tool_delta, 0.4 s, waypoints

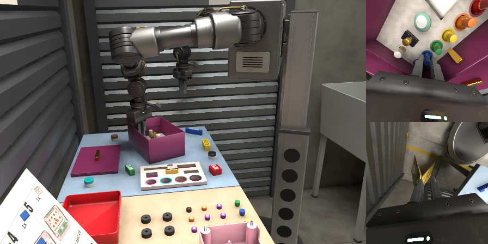R -10 421 1697, 0 100 0, 63 0 -78, 19. L -189 498 1252, 0 100 0, -51 0 -86, 19. Base. Camera 553, -1 33 94, 100 2 0

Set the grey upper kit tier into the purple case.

R499500500499500500500 L500500460499500499500 B499500500
